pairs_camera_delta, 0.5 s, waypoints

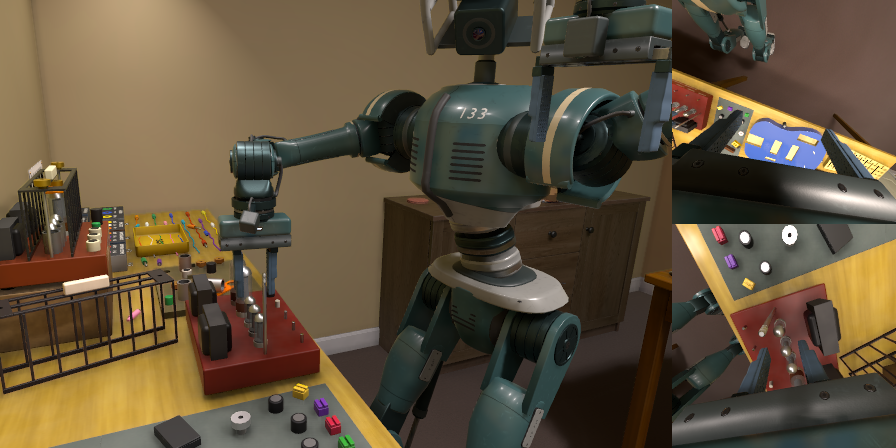R -133 105 786, -3 97 24, -95 5 -31, 39. L 272 -96 511, -3 97 25, 56 22 -80, 110. Base. Camera 437, 2 -97 -25

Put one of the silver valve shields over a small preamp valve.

R: position x=-72 y=-59 z=+81 rotation rx=+0.4 ry=-1.4 rz=-0.5 | L: position x=+0 y=+0 z=+0 | base forward=+0 left=+0 turn_left=+0.0
